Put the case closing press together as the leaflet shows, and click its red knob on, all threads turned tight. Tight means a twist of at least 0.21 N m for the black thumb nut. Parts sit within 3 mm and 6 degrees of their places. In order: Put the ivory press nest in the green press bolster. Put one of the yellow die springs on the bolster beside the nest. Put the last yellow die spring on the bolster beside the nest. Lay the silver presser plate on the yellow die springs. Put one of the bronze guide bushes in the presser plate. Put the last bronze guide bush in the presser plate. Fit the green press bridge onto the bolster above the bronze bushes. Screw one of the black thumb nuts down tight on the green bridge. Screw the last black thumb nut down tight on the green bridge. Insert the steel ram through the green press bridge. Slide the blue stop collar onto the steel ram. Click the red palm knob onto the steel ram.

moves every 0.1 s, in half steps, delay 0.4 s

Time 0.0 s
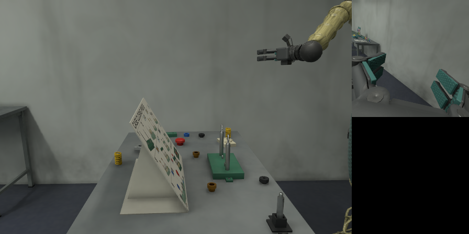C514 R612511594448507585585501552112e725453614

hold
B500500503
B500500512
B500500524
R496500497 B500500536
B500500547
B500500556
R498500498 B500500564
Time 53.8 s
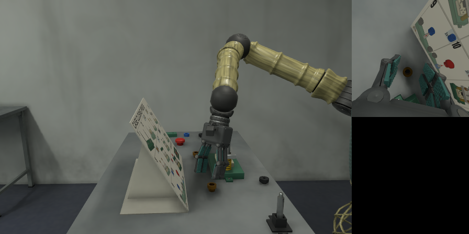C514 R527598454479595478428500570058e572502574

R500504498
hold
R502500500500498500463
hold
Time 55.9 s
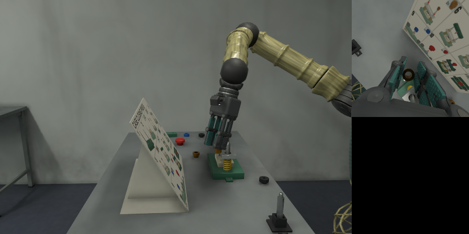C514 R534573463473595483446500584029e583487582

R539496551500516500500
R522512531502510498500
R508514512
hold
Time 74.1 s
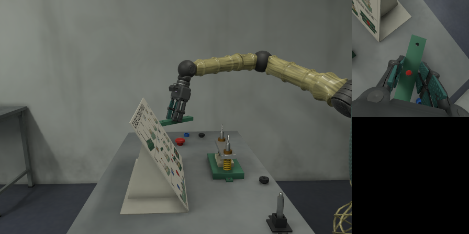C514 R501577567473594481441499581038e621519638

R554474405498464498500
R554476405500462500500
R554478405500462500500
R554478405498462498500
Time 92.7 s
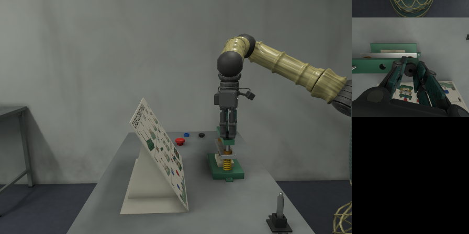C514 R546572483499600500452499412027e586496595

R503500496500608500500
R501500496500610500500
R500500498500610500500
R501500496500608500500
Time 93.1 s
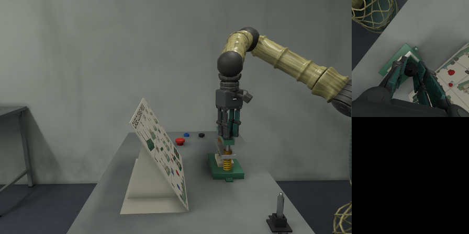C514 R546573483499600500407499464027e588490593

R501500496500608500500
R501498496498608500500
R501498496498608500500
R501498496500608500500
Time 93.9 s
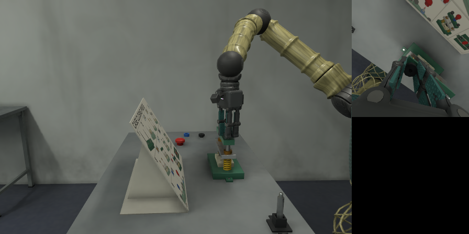C514 R546573483500600500479500598027e598468580

R501498496500610502500
R503498496500608502500
R503498496500608500500
R503498496500610500500
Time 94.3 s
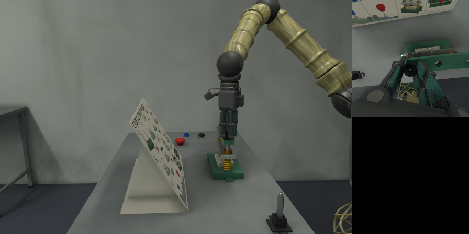C514 R546573483500600500549500587027e603460573

R503498496500608500500
R503498496500606500500
R503498496500578500500
R503498496500538500515
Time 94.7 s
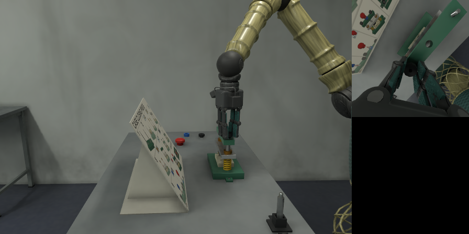C514 R546573483500600500599500514027e614446554

R503498496500512500500
hold
hold
hold
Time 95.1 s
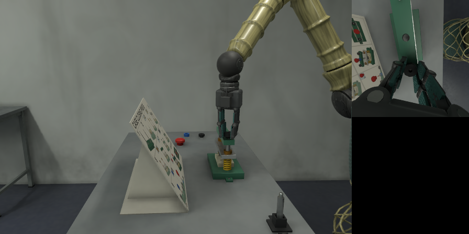C514 R546573483500600500588500453027e619441542

hold
hold
R500500500500456500500
R500500500500410500500
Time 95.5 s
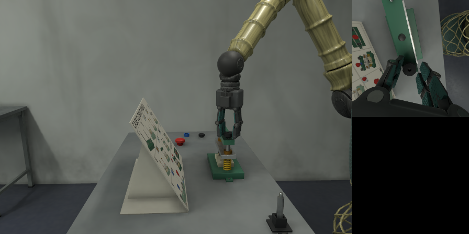C514 R547573482500600500586500448042e620440541

R500502502500394500500
R500500500500392500500
R500498498500392500500
R500500500500394500500
R500502502500392500500
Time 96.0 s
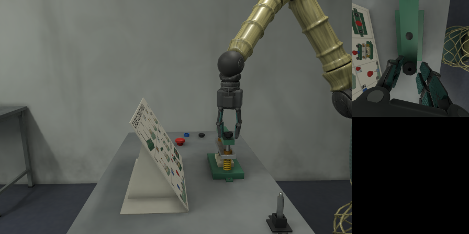C514 R547573483500600500599500489042e614446553

R500500500500392500500
R500500498500392500500
R500502498500394500500
R500502500500394500500
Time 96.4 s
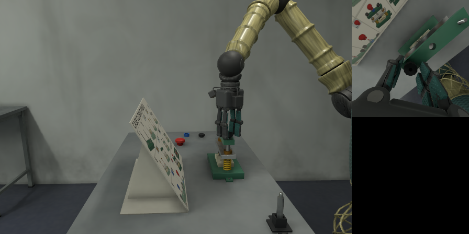C514 R547573483499600500582500557042e607454566

R500500500500392500500
R500500500500392498500
R500500500500392498500
R500500498500392500500
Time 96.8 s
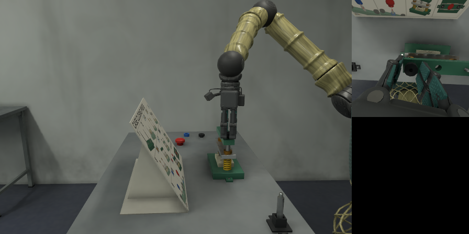C514 R547573482499600500514500599042e600466579

R502500498500392500500
R502500500500392500500
R500502500500392500500
R500502500500392500500
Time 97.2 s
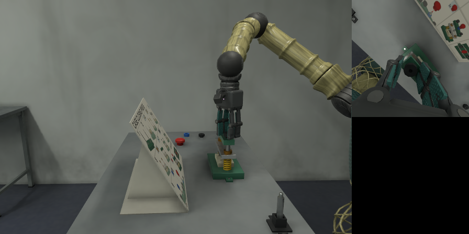C514 R546573483500600500437500578042e594478587

R500500500500392500500
R500500498500392500500
R500500498500394500500
R500500500502396500500
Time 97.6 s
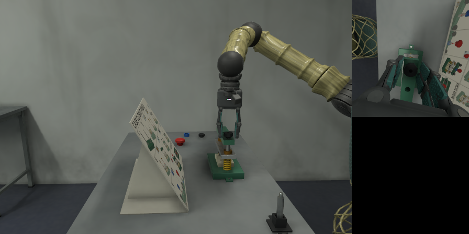C514 R547573483499600500400499497042e589489593

R500500500502396500500
R500500498500396500500
R500500498500398500500
R500500500500398500500
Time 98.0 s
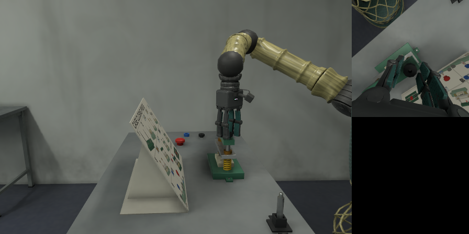C514 R547573482499600499426499433042e586495595

R500500500500398500500
R500500500500426500500
R502500498502464500500
R502500498502488500500
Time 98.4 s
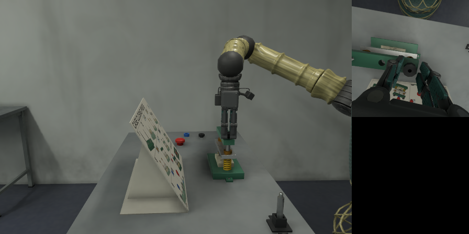C514 R547573483499600500505500400042e583503597

hold
hold
R500500500500502500469
hold
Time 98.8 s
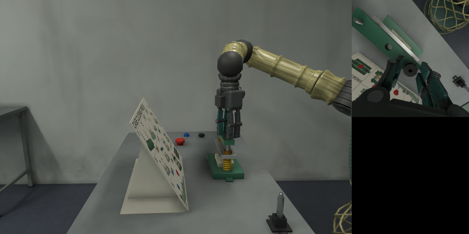C514 R547573483499600500547500412042e582505597

R500500498500500500500
R500500498
hold
hold
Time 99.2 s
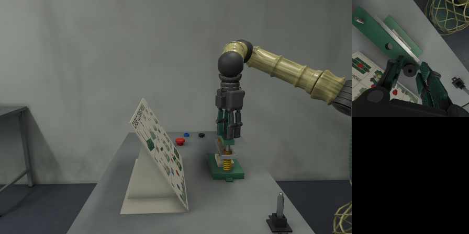C514 R547573483499600500548500412035e582505597

R500500498498544500500
R500500498500586500500e507484497
R500500498500602500500
R500500498498602500500
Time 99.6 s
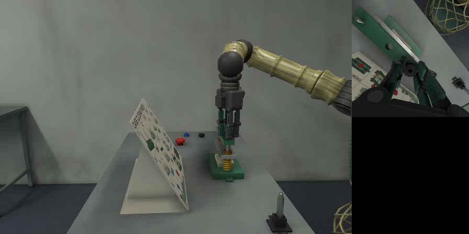C514 R547573483499600500548501412028e582505597

R500500498500602500500
R500500498500604500500
R500500498498604500500
R502500498498602500500
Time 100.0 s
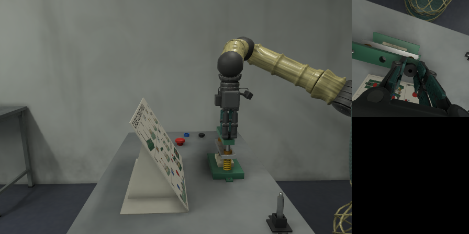C514 R546573483499600500489500401028e583502596

R502500498500604500500
R502500498500606500500
R502500498500608502500
R502500498500608500500
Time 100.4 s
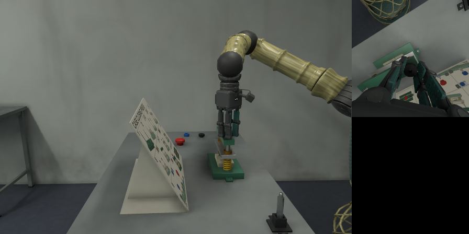C514 R546573483500600500423500437028e586495594

R502500498500608500500e515464485
R502500498500608500500
R502500498500608500500
R502500498500608500500
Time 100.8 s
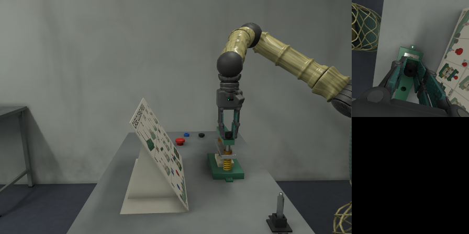C514 R546573483500600500403500522028e590485590

R503500496500608500500
R503500496500608500500
R503500496500608500500
R503500496500608500500
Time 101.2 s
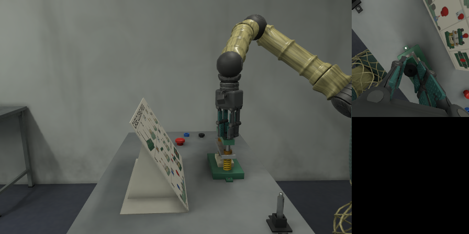C514 R546573483500600500441500581028e593478587

R503500496500608500500
R503500496500608500500
R503500496500608500500
R503500496500608500500
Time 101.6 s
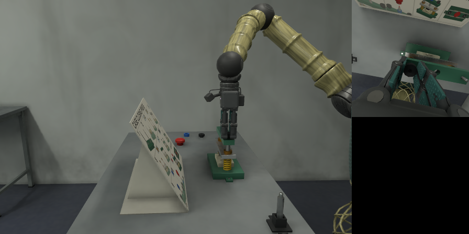C514 R546573483500600500519500598028e599468580

R503500496500608500500
R503500496500608500500
R501500496500608498500
R501500496500608498500
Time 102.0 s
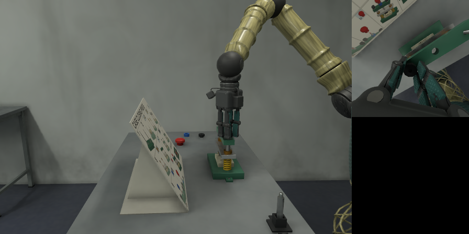C514 R546573483499600499585501553028e606456569

R501498496500582498500
R501498496500540498514
R501498496500512500500
hold
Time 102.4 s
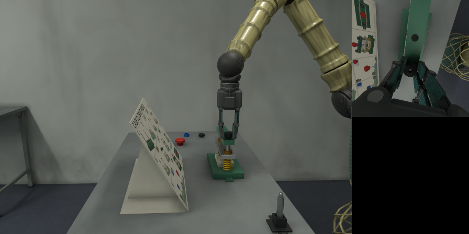C514 R546573483499600499597501475028e614445553

R502500498
hold
hold
R500500498500494500500
